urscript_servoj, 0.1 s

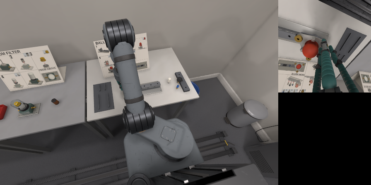R joints -50 46 38 117 -7 29 115, 497 143 114, 0 0 -100, -88 48 0, 30. Torso joints 825. Camera 6 153 844, 51 -12 -85, -23 -97 0
servoj([-0.8719, 0.8044, 0.6708, 2.0334, -0.1298, 0.5043, 2.0091])
rq_move(196)
set_torso([0.825])

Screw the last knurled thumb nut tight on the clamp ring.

servoj([-0.8042, 0.7096, 0.6380, 2.0703, -0.1267, 0.4991, 1.5483])
rq_move(197)
